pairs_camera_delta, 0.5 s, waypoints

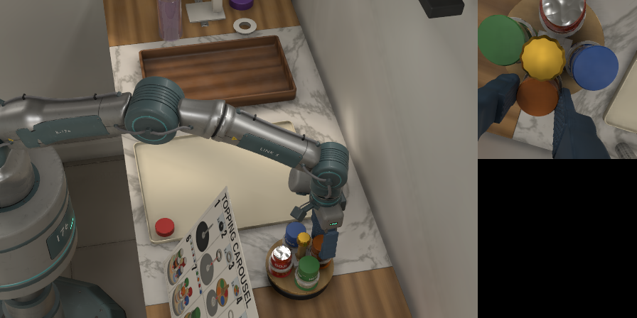R 185 176 1807, -1 65 76, -25 -74 63, 45. Base. Camera 1589, 3 -65 -76

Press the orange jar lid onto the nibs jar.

position x=-2 y=+11 z=+15 rotation rx=+0.3 ry=-0.2 rz=+0.1 grip=-10 | base forward=+0 left=+0 turn_left=+0.0
